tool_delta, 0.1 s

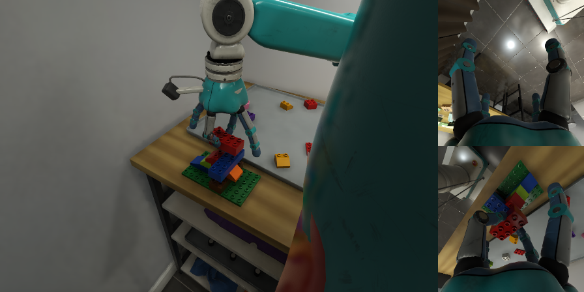R 7 260 337, -1 100 0, 57 0 82, 25, tips 0 -18 122, 76 0 122, 0 20 123, -76 0 122. L -295 189 -511, 0 100 0, 53 0 85, 126, tips 0 73 123, 73 0 123, 0 -73 123, -73 0 123. Base. Head -58 40. Camera 375, 0 64 77, 100 0 0

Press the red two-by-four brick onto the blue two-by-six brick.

R497500513500500500485t500523486i500500500m500465476r500500500 L499500500 B500500500
